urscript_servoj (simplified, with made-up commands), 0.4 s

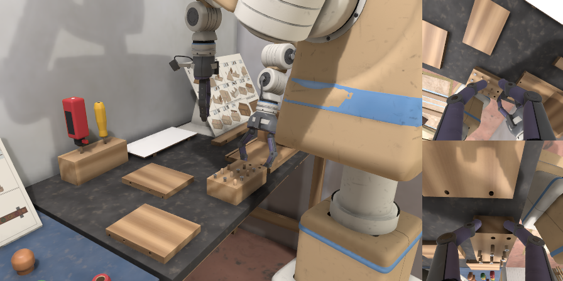R joints 89 10 -121 96 -40 0 -17, 331 -37 38, -6 34 -94, -98 -20 -1, 41, tips 0 -29 147, 0 28 147. L joints 115 -1 -120 86 -62 28 -50, 402 82 193, -2 0 -100, 68 -74 -2, 20, tips 0 18 146, 0 -18 147. Torso joints 524. Base. Camera -225 607 430, 70 -61 -36, -66 -75 0
right: servoj([1.5482, 0.1758, -2.1090, 1.6829, -0.6965, -0.0053, -0.2980])
right: rq_move(173)
right: set_thumb([0.000, -0.029, 0.147])
right: set_index([0.000, 0.028, 0.147])
left: servoj([2.0157, -0.0195, -2.0935, 1.4934, -1.0741, 0.4853, -0.8808])
left: rq_move(216)
left: set_thumb([0.000, 0.018, 0.146])
left: set_index([0.000, -0.018, 0.147])
set_torso([0.524])
set_base([0.000, 0.000, 0.0000])

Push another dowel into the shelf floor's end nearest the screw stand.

right: servoj([1.5562, 0.1826, -2.1060, 1.6924, -0.7008, -0.0026, -0.2952])
right: rq_move(174)
right: set_thumb([0.000, -0.029, 0.146])
right: set_index([0.000, 0.029, 0.146])
left: servoj([2.0191, 0.0154, -2.0968, 1.5263, -1.0729, 0.4723, -0.8874])
left: rq_move(215)
set_base([0.000, 0.000, 0.0002])
